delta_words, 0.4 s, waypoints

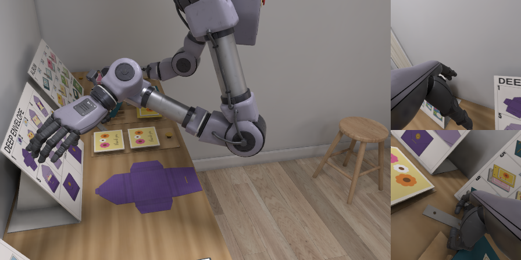R -387 755 1314, 0 100 0, -88 0 -47, 19, tips 16 23 108, 23 70 109, 5 44 74, -11 40 66, -27 37 60. L -303 452 690, -48 87 -9, 46 34 82, 96, tips 15 12 123, 26 -105 124, 5 -106 125, -16 -106 122, -40 -102 103. Base. Camera 752, 1 50 86, 100 -3 0

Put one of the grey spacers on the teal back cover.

R right 1 down 2 tipaway 0 close 8t500505500i500492501m500500500r500500500l500500500 L right 0 B500500500
